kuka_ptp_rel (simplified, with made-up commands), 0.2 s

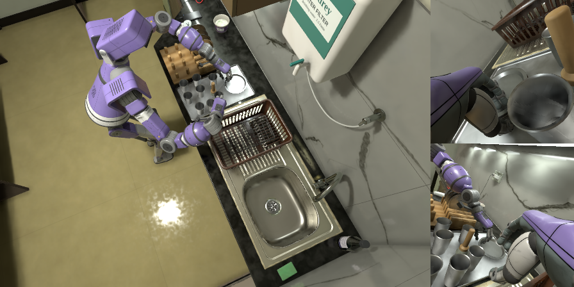R joints 42 41 26 101 92 -96 -35, 457 -332 1054, 17 40 -90, 64 65 41, 42, tips 15 18 125, 24 75 125, 7 75 125, -10 40 66. L joints 104 14 -108 66 84 -17 7, 622 -79 874, 14 -18 -97, -60 76 -23, 27, tips 15 -26 125, 23 -67 126, 7 -68 125, -10 -41 66. Torso joints 449. Base. Camera 203 -968 2293, 12 33 -94, 92 -39 -2

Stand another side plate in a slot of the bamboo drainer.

R: GRIP(42.3)
L: GRIP(23.3)
L: SET_thumb({thumb_x 0.0, thumb_y -4.0, thumb_z -0.1})
L: SET_index({index_x 0.0, index_y 2.6, index_z 0.1})
L: SET_middle({middle_x 0.0, middle_y 2.0, middle_z 1.0})
